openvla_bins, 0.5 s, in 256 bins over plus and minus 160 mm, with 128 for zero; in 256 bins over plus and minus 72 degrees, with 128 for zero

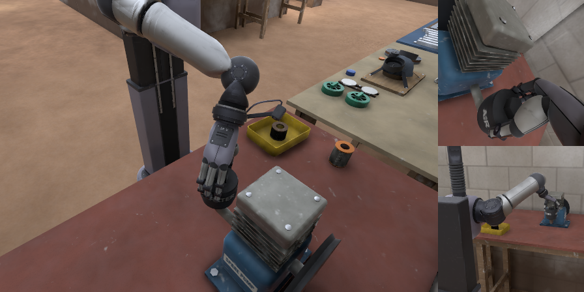R 6 68 505, -4 75 66, -37 60 -71, 68, tips 11 1 105, 18 81 107, 3 82 105, -11 79 102. Camera 532, 5 -75 -66

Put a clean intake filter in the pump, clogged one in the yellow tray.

127 128 128 128 129 129 170 126 110 134 129 137 128 128 134 129 127 129 127
